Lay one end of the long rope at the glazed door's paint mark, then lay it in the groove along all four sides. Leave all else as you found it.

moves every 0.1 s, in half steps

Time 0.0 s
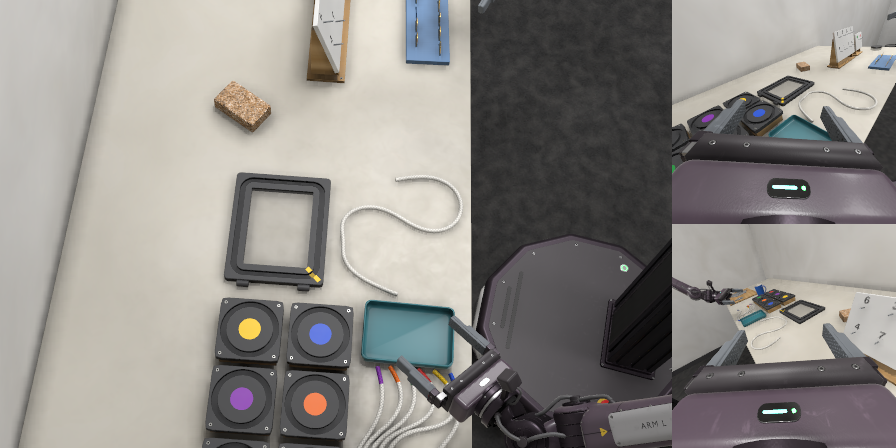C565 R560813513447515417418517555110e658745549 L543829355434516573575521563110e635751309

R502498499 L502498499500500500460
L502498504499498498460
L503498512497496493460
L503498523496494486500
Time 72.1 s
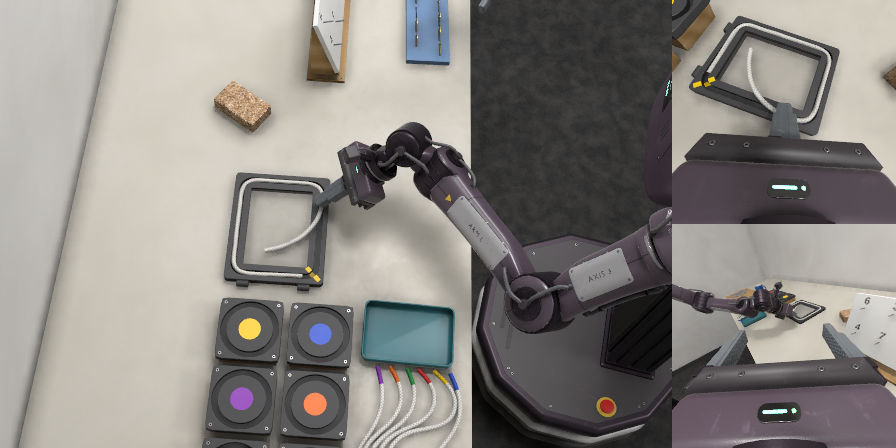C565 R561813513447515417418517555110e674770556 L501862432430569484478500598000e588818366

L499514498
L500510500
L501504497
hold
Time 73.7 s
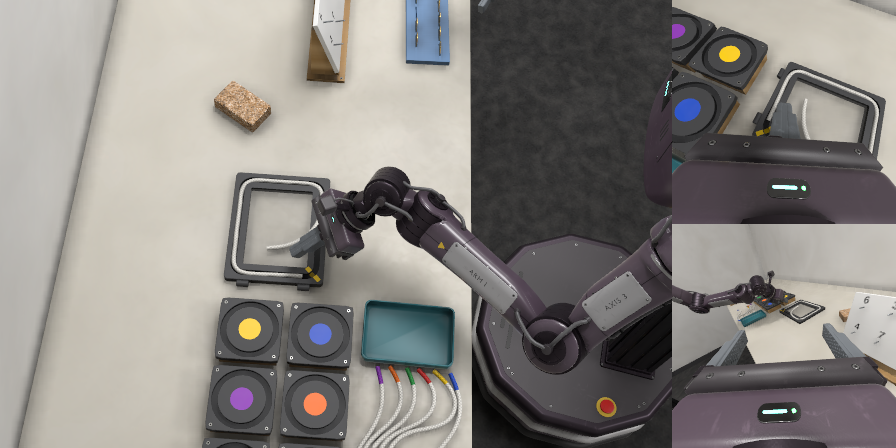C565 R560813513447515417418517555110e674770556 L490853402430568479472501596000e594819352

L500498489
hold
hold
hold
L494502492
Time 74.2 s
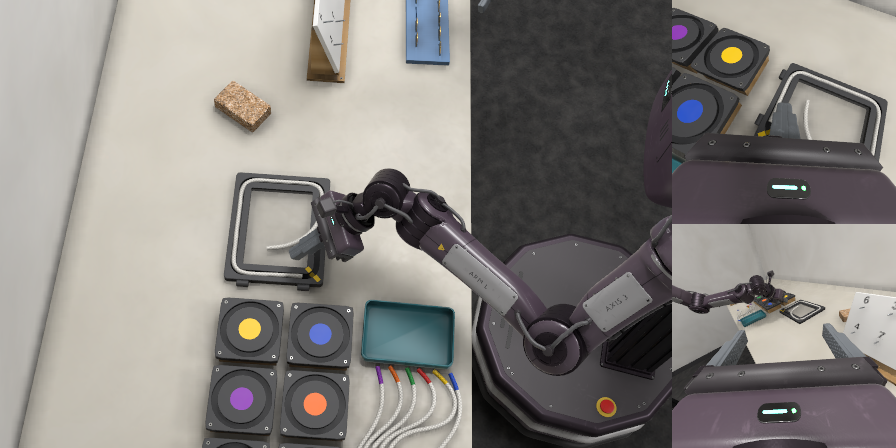C565 R560813513447515417418517555110e674770556 L489853401430568479472501596000e594819351

L485506487502498499500
L476514480502496499500
L469522474502496499500
L475528478
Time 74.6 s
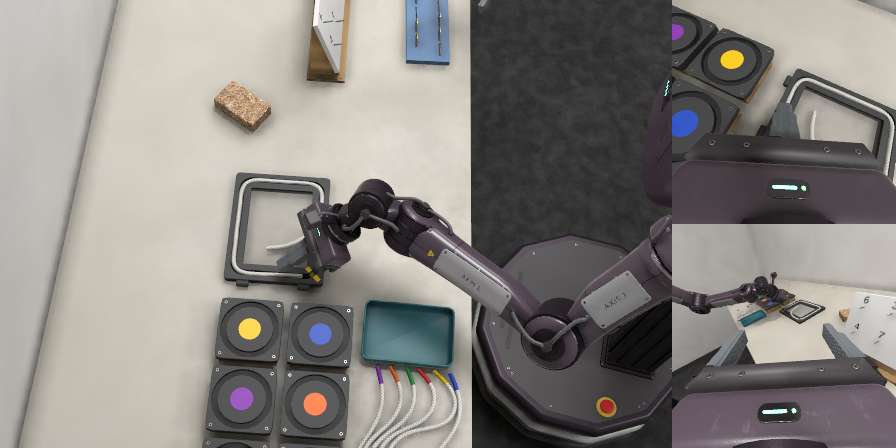C565 R560813513447515417418517555110e674770556 L483857396431569478469500595000e594819354

L487528486502498499500
L497522493
L498514496500498500500
L501510497
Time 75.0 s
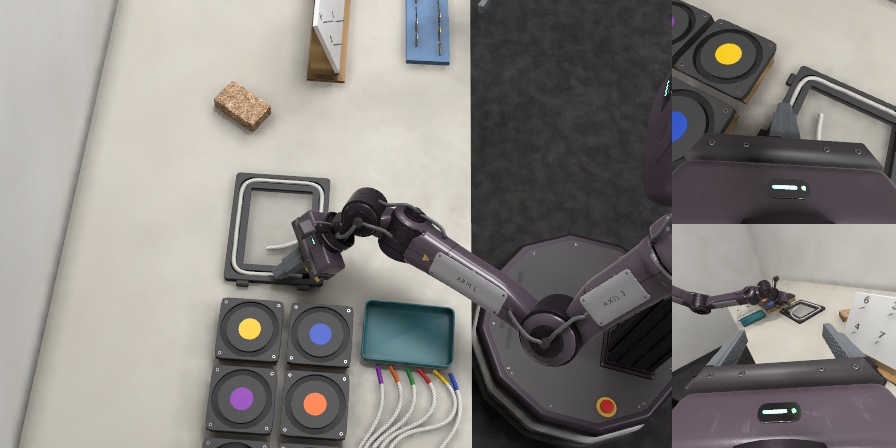C565 R561813513447515417418517555110e674770556 L482862395432570477468500595000e593820355

L502508499
L504508498
hold
L507502497
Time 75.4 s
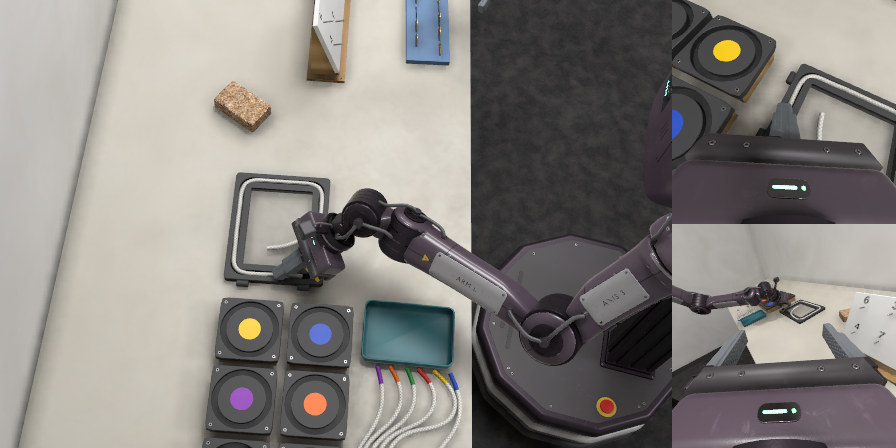C565 R561813513447515417418517555110e674770556 L482863396432569477468500595000e593820356

L512502497
L514500496
L515500495
L515502495
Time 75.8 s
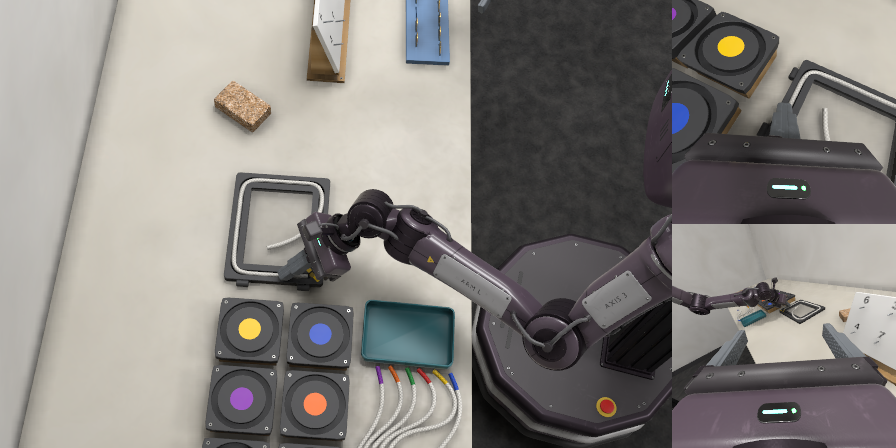C565 R560813513447515417418517555110e674770556 L485863395432569477468500595000e595820354

L514502498
L510500498
L504498498
L503488501500504500500
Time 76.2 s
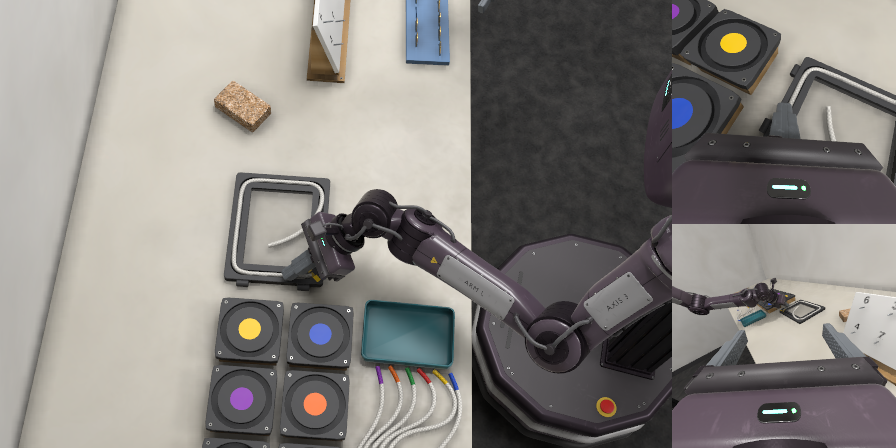C565 R560813513447515417418517555110e674770556 L486863396432569477468500595000e595820353

L510476509500508500500
L527466527501512502500
L543466549501518502500e515506494
L555472565499522503500e515506494
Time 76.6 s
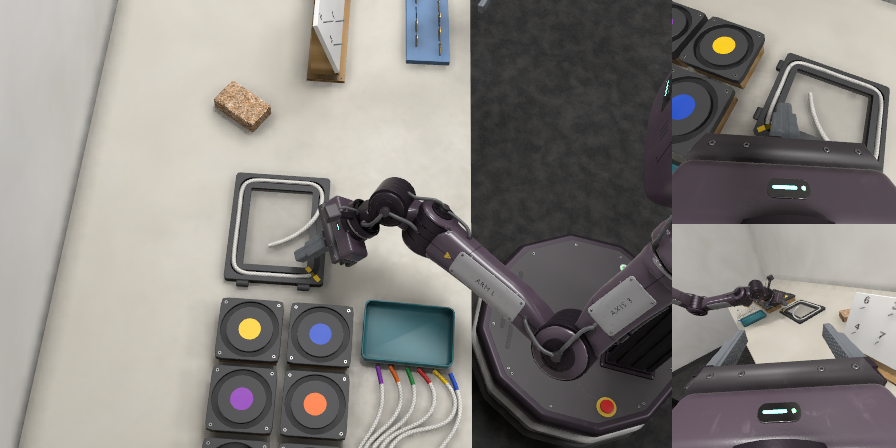C565 R561813513447515417418517555110e674770556 L493856404429569485480499598000e598821350

L561478574499524503500
L559486570499522503500
L554490563501520502500
L544494550501518502500
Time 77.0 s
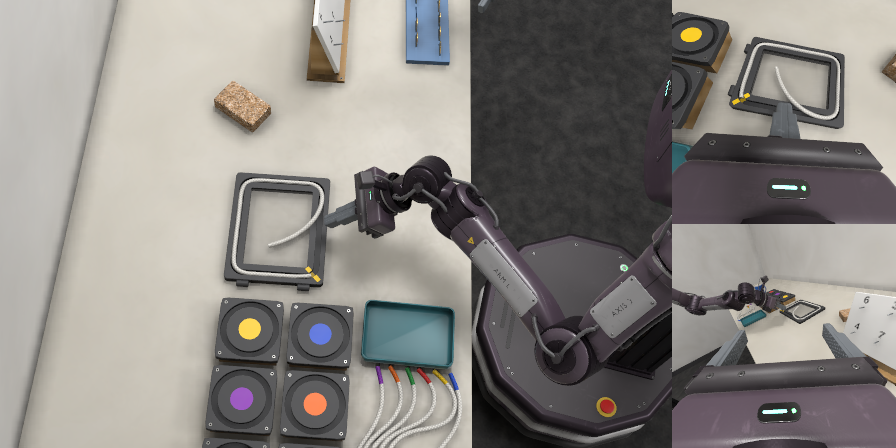C565 R560813513447515417418517555110e674770556 L506853419426567497496500600000e599820347

L535496539501514502500
L523496527501510502500
L514498516
L507500506500502500500
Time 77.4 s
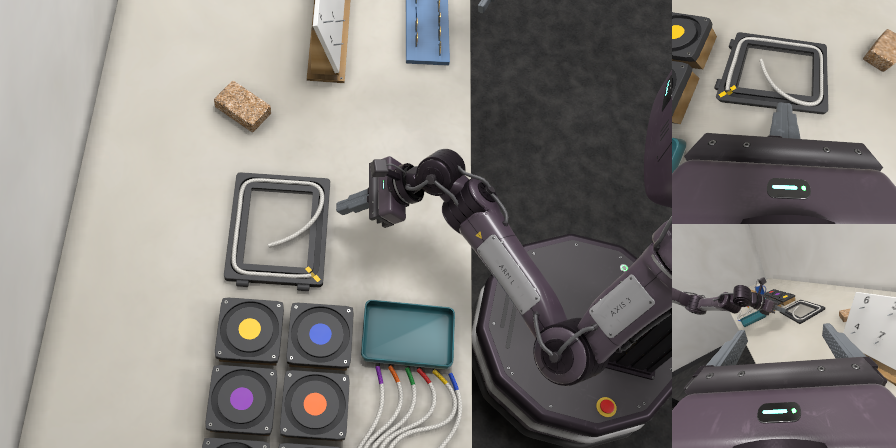C565 R560813513447515417418517555110e674770556 L510853425425566502502500600000e598820347

hold
hold
L504498498
L502498499
L493500503
